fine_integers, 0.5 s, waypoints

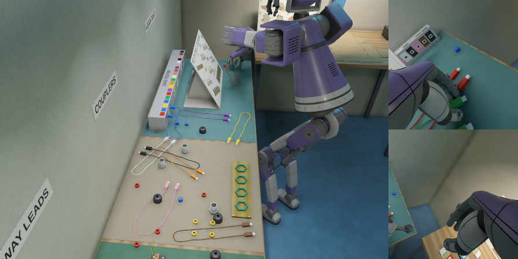R 442 -240 333, 0 0 -100, 98 -17 0, 22, tips 15 28 124, 24 65 126, 6 66 125, -10 40 66. L 526 -56 17, 0 0 -100, -81 -59 0, 22, tips 15 -28 125, 24 -66 125, 7 -65 125, -10 -40 66. Base. Camera -791 1338 966, 62 -50 -60, -63 -78 -1
44189,-24036,33258,24055,20172,-8,2220,1490,2831,12411,2385,6545,12559,611,6558,12527,-1017,4009,6593,52646,-5602,1660,28003,-14201,28,2248,1467,-2806,12462,2393,-6569,12541,662,-6539,12509,-986,-4036,6565,0,0,0

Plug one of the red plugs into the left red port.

44224,-24048,33267,24055,20172,-9,2216,1503,2818,12412,2383,6551,12558,675,6534,12556,-1017,4009,6602,52633,-5602,1628,27990,-14199,28,0,1476,-3743,12467,2397,-5747,12550,671,-5817,12543,-964,-4030,6487,-8,10,0
